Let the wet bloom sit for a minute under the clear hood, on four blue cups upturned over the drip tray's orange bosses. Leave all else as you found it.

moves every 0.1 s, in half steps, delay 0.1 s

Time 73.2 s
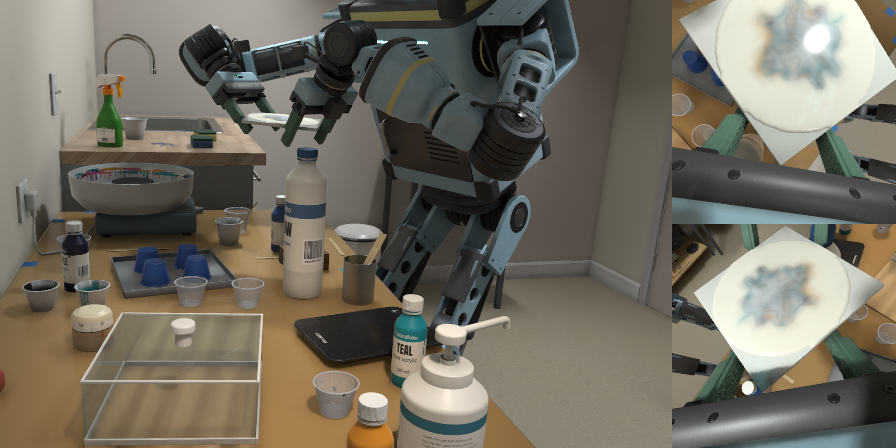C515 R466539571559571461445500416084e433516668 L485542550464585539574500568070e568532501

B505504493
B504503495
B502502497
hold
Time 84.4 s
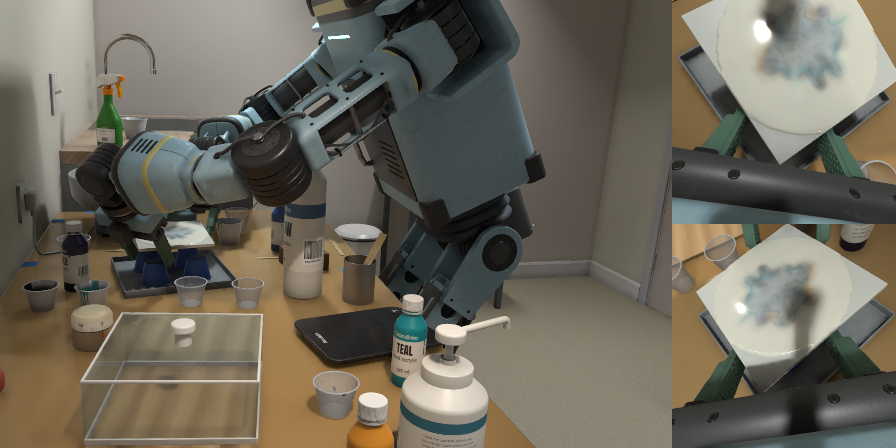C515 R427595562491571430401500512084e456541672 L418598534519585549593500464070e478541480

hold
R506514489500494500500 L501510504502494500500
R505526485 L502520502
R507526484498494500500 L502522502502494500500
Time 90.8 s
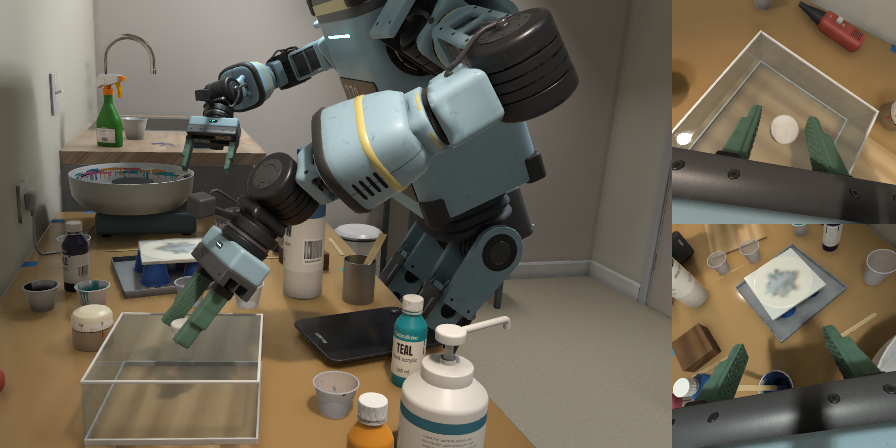C515 R432565596494571429400500509084e470512702 L454584424444577469452500588045e549503427

L502498500500500500497
hold
L500500500500500500497
hold
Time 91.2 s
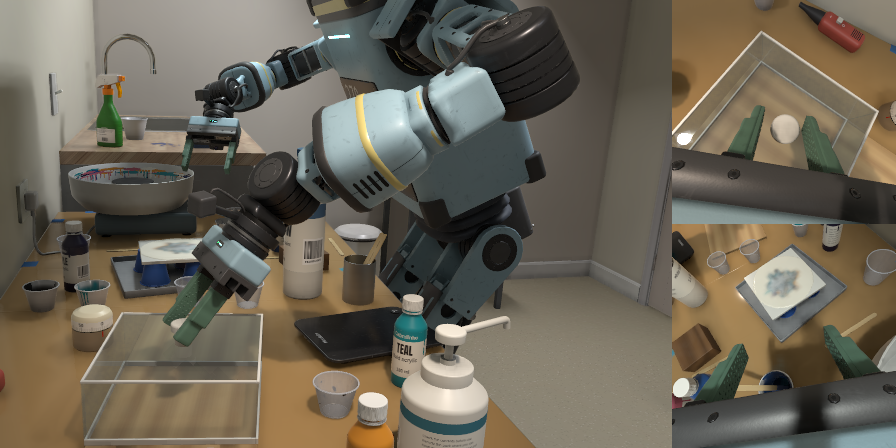C515 R432566596494571429400500509084e470512702 L455584424444577469452500588039e549502427

L500500500500500500497
L500500500
L500500500500500500497
hold
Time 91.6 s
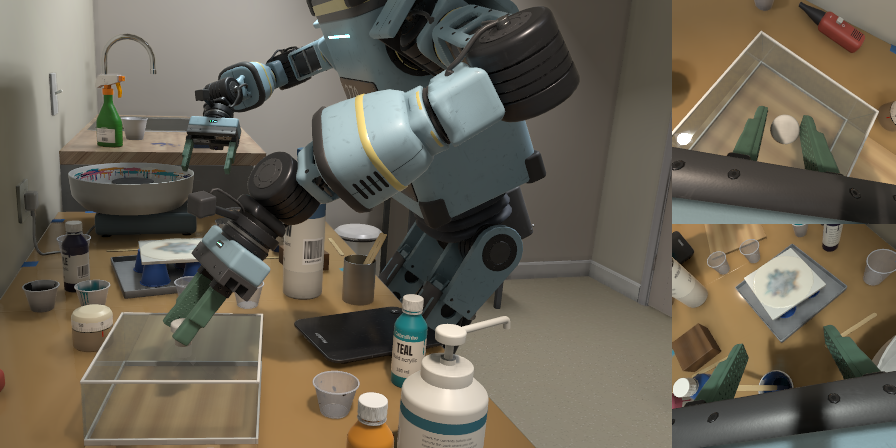C515 R432566596494571429400500509084e470512702 L454584424444577469452500588033e549502427

L500500500500500500497
hold
L500500500500500500497
hold
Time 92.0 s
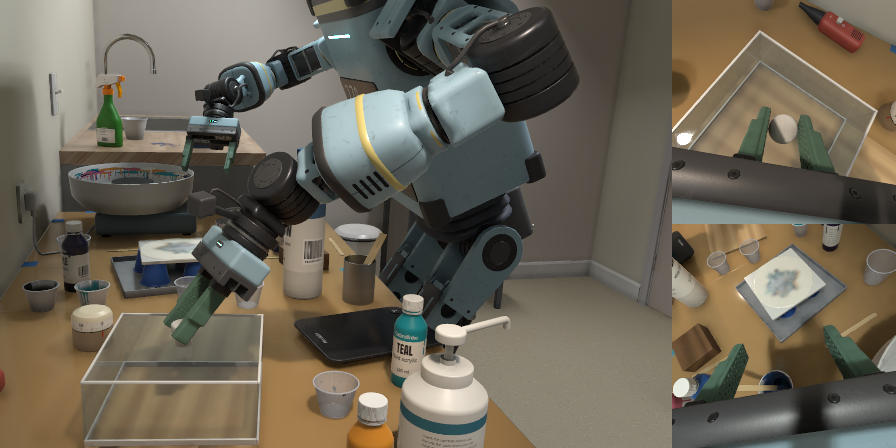C515 R432566596494571429400500509084e470512702 L454584424444577469452500588029e549503427

L500500500500500500497
hold
L500498500
L500484500
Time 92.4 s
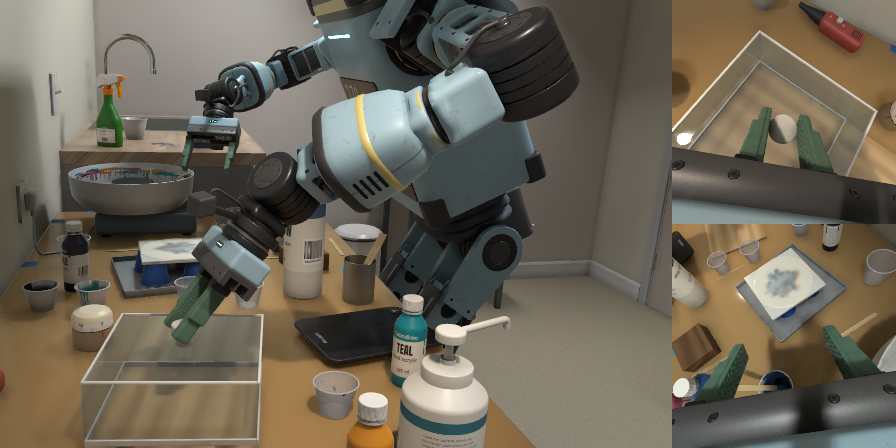C515 R432566596494571429400500509084e470512702 L454584424444577469452500588028e549503427

L498464502
L495448517500506500500
L489442539500512500500
L482452565500518500500
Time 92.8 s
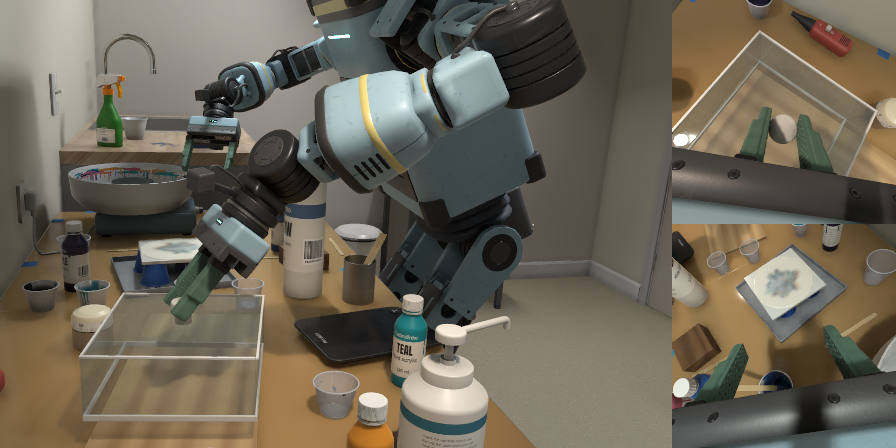C515 R432565596494571429400500509084e470512702 L454576427443577471455500589028e551499427

L476468586500524502500
L474480597500528502500
L475488599500530500500
L473490599500530500500
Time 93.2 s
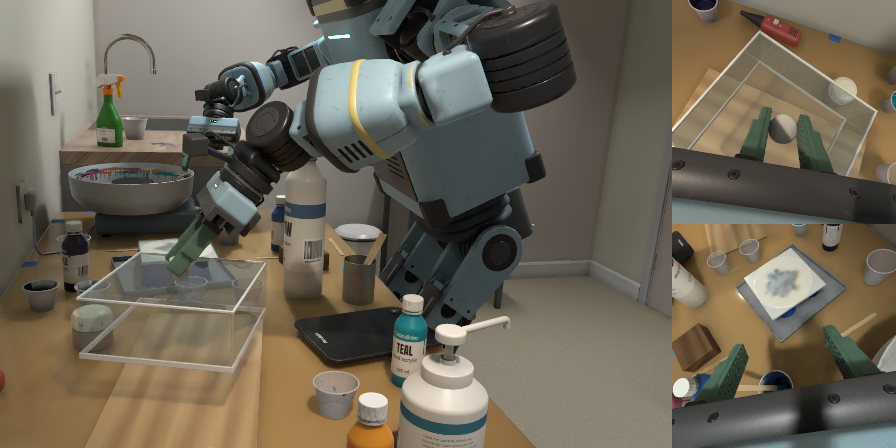C515 R432566596494571429400500509084e470512702 L449569446439577482472500596028e549501427

L475490599500528502500
L475488599500530502500e458538506
L474488597500530502500e453540509
L474490597500530502500e449542512
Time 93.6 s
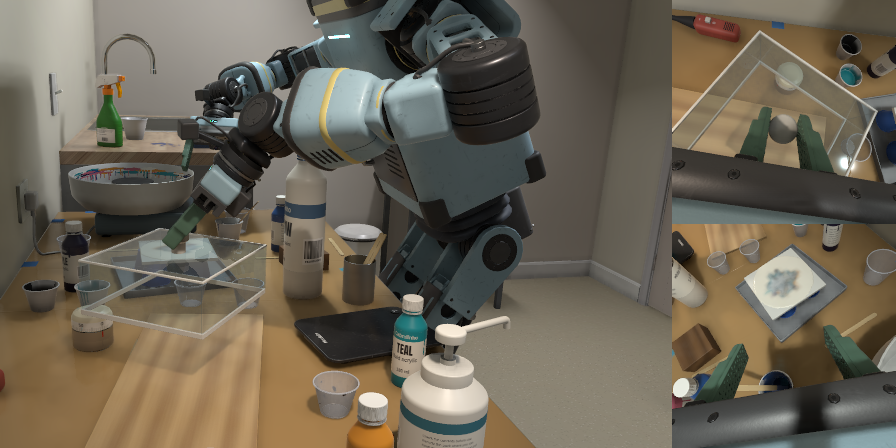C515 R432565596494571429400500509084e470512702 L443567468436577496494500600028e541510428

L475490601500530500500e444544515
L475488601500530500500e440544518
L477490598500530502500e439540522
L477490598502530502500
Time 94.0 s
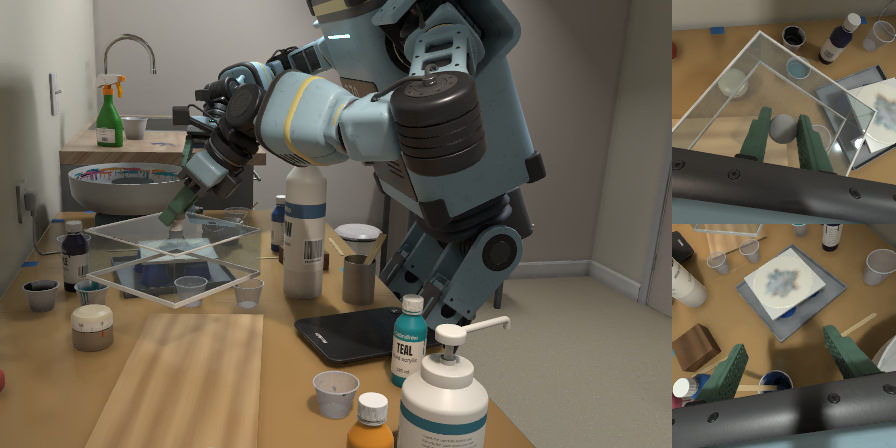C515 R432566596494571429400500509084e470512702 L437566490437577511517500598028e529519431

L475488599502530500500
L477490598500530500500
L476490596500530502500
L477490598500530502500e425520543
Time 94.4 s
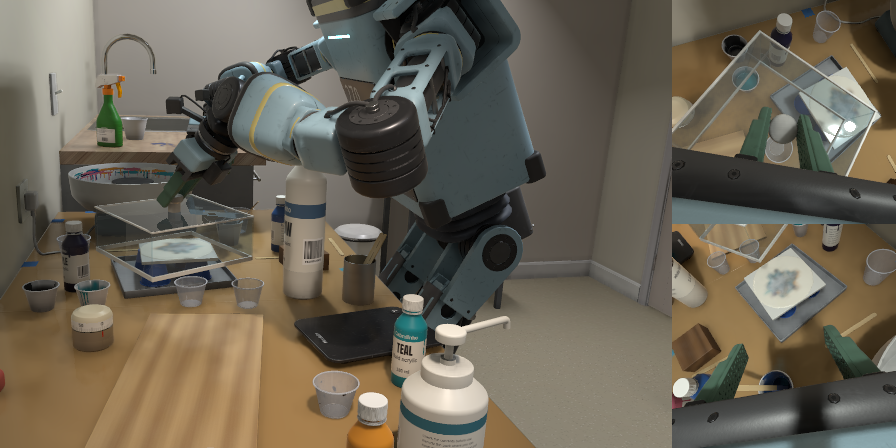C515 R432566596494571429400500509084e470512702 L431564512441577526540500592028e514528438

L476490596500528500500e424514548
L477490598500528500500e427512553
L478494594500526502500e435510554
L481506581500520502500
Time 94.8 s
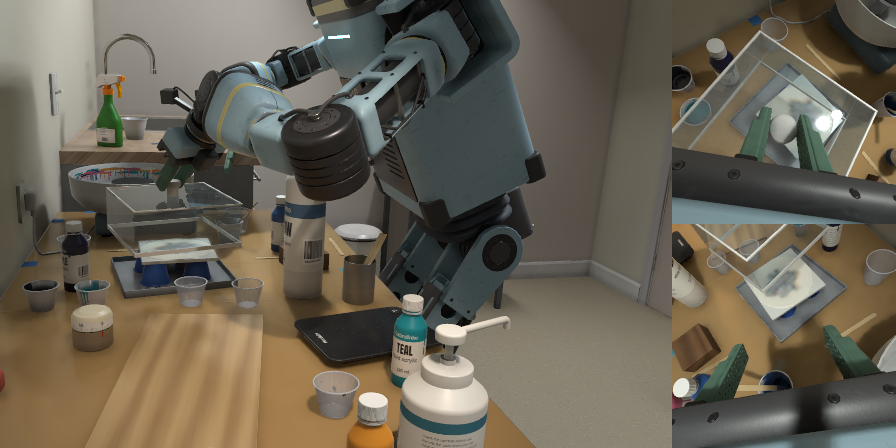C515 R432565596494571429400500509084e470512702 L425562533448577538559500581028e498532448

R500500500 L485516568502514500500
L489520547502508500500
L493522528
L498514513
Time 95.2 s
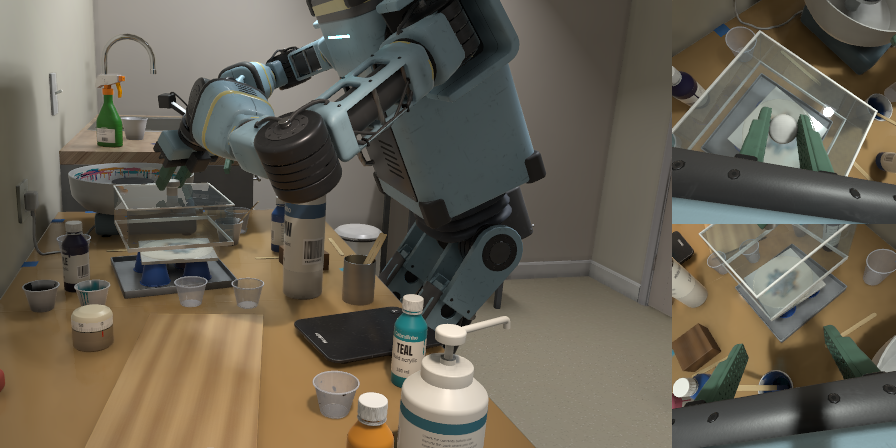C515 R432565596494571429400500509084e470512702 L422566547452577543566499575028e489535458

hold
L500500500
hold
L500502500
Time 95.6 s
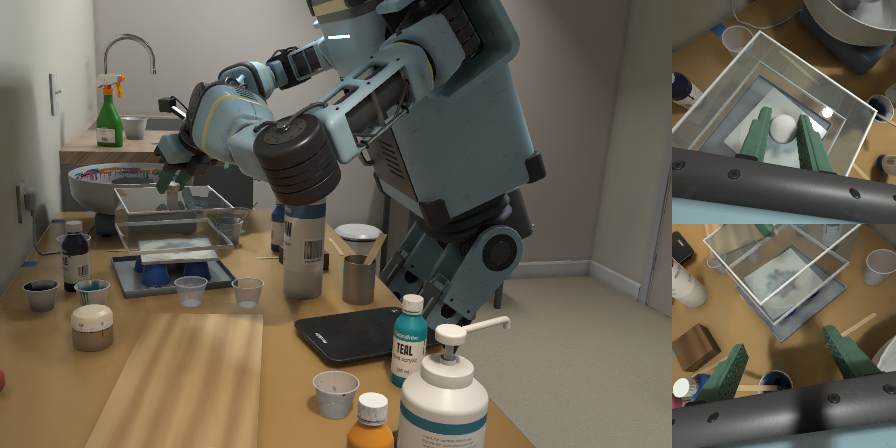C515 R432565596494571429400500509084e470512702 L422567548452577543566499575028e488536460

L500512500
L498524502
L498534502
L498540502
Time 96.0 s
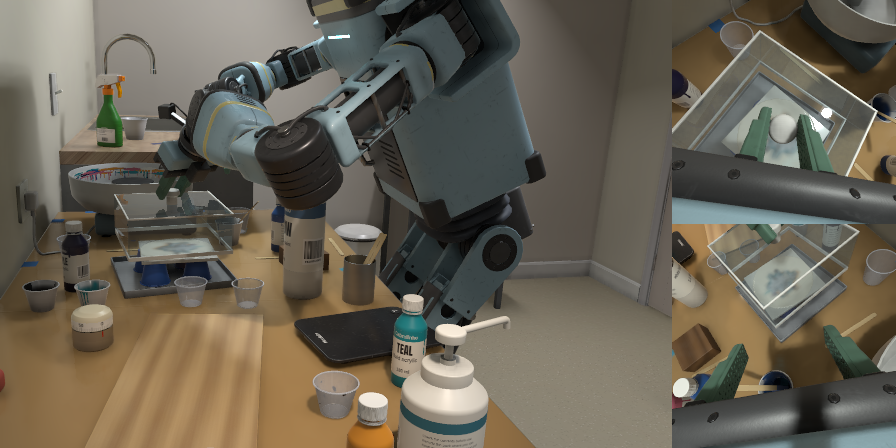C515 R432565596494571429400500509084e470512702 L421571548452576543566499575028e489538460

L500542502
L500542500
L500536500
L502528500
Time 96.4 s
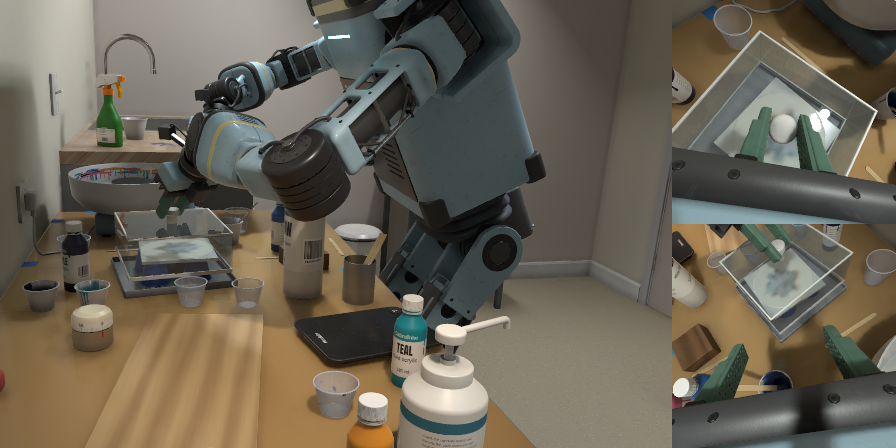C515 R432565596494571429400500509084e470512702 L421581548452577543566499575028e491542462

L502522500e502502500
L500518500
L498514498
L502514500
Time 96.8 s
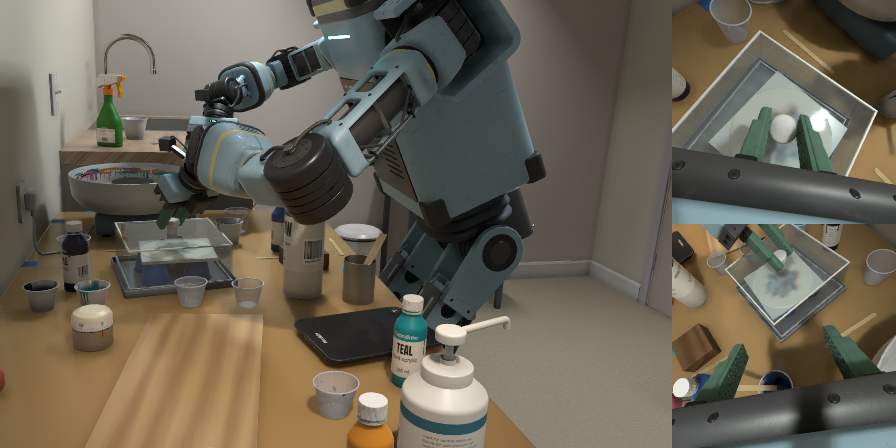C515 R432565596494571429400500509084e470512702 L421585548452576543566500575028e492543462

L502510500
hold
hold
L502504500498500498490
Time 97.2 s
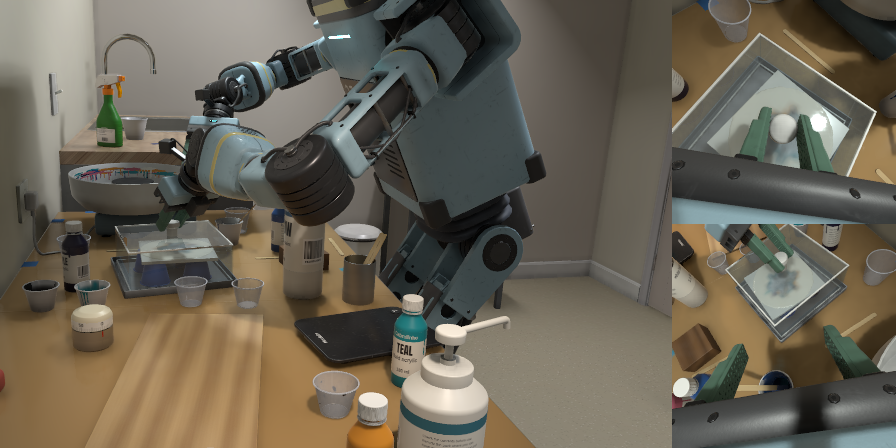C515 R432565596494571429400500509084e470512702 L421586548452576543566500575028e492544463

L502502500498500498532
L502500500
hold
hold
